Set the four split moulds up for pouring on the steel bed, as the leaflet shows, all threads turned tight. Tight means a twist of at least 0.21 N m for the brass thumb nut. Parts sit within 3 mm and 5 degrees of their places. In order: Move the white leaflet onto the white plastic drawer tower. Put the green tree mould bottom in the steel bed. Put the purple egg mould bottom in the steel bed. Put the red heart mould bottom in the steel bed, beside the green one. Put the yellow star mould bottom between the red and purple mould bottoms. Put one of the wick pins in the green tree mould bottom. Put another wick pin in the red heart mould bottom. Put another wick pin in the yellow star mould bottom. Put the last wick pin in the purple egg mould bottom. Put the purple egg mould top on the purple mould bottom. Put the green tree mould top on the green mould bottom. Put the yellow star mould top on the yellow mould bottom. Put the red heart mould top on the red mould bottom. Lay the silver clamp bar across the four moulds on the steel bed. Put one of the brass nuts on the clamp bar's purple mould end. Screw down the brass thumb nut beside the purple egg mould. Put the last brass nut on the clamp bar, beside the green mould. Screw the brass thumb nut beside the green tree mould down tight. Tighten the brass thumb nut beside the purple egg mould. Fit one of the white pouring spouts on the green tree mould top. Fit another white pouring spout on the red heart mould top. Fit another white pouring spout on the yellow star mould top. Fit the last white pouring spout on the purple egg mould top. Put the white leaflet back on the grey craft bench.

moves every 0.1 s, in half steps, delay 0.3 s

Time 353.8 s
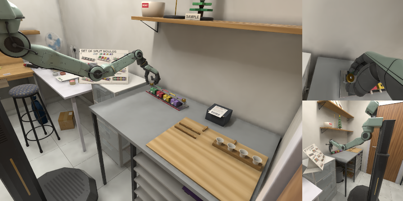C530 R506633563500600499597501524036t520528649i531583650m509584650r487549580e414593498

R502498499501434502500
R502496499503440501500
R499500498503446501500
R499500498503460501500
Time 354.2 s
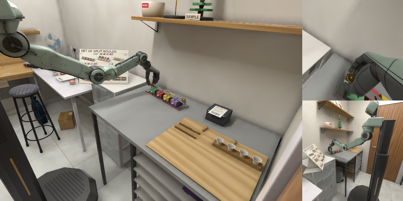C530 R506634563500600499572501569036t520528649i531583650m509584650r487549580e418593491

R500500500503476501500
R500502500501488502500
R500504500
hold
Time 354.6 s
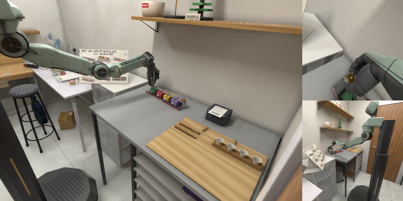C530 R506633563501600500540500592036t520528649i531583650m509584650r487549580e425585489

hold
R500500500
hold
hold
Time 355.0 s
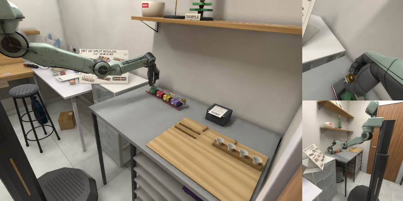C530 R506634563500600500535500594036t520528649i531583650m509584650r487549580e427582489

Ri500498500m500499500
R500500500500502500500t500504500i500494500m500496500
Ri500494500m500495500
R498500501500506500500t500504500i500494500m500495500
R498498501500516500500t500504500i500494500m500495500
R500500500500528500500t500504500i500493499m500495500
